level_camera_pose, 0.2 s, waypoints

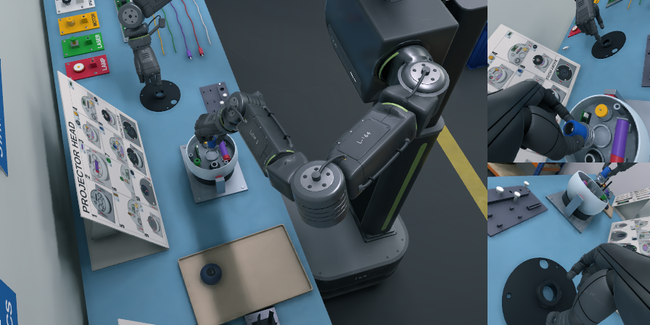R -259 1150 1040, 0 100 0, 37 0 -93, 31, tips 12 9 104, 12 69 105, 5 36 62, -8 34 56, -18 33 50. L -80 1055 766, 0 100 0, 92 -1 -40, 9, tips 13 -26 104, 13 -56 105, 5 -38 53, -8 -35 47, -18 -35 43. Base. Camera 1202, 0 83 55, 100 0 0
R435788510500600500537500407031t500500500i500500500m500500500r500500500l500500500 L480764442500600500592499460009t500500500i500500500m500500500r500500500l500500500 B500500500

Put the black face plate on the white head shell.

R435787510500600500538500408031i500499500 L479773444500600500592500460000t500491498i502510498
